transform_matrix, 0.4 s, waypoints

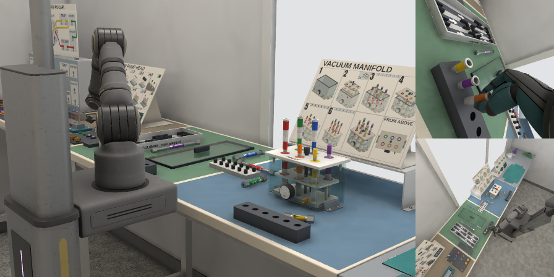R 335 397 76, 11 -22 -97, 97 26 5, 4, tips 13 27 104, 13 50 105, 6 37 58. Base. Camera -653 -1241 553, 61 76 -23, 78 -63 0
matrix: -0.237 0.966 0.108 0.335 0.940 0.256 -0.225 0.397 -0.245 0.048 -0.968 0.076; gripper: 0.004; thumb: 0.013 0.027 0.104; index: 0.013 0.050 0.105; middle: 0.006 0.037 0.058
base: 0.000 0.000 0.000

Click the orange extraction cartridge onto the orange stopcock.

matrix: -0.237 0.967 0.094 0.334 0.940 0.253 -0.227 0.397 -0.243 0.035 -0.969 0.106; gripper: 0.000; thumb: 0.014 0.041 0.099; index: 0.015 0.037 0.100; middle: 0.006 0.037 0.054
